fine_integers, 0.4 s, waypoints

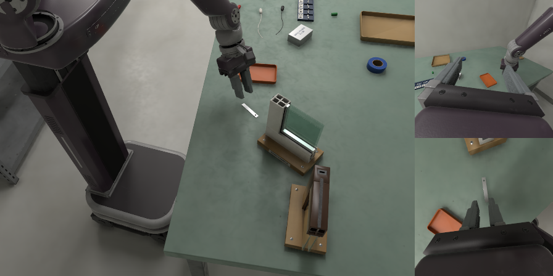R 461 51 50, 32 -21 -93, -55 -83 0, 24. L 267 298 273, 94 -35 -7, -35 -92 -14, 94. Camera 608 -639 793, -21 55 -81, 95 30 -5
46123,5104,5032,28489,-8594,5607,2380,26650,29755,27322,21294,-5422,20375,9400

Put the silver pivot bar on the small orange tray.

47252,3300,1890,28262,-9256,5505,1980,26663,29734,27324,21294,-5436,20385,9400
